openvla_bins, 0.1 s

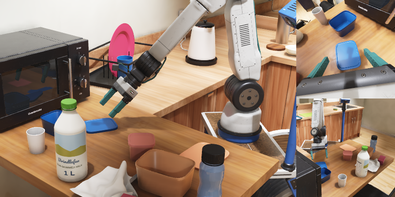R -152 35 1622, -68 73 2, -37 -36 85, 110. Camera 732, 2 -92 -38

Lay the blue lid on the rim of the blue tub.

121 137 129 128 127 128 254
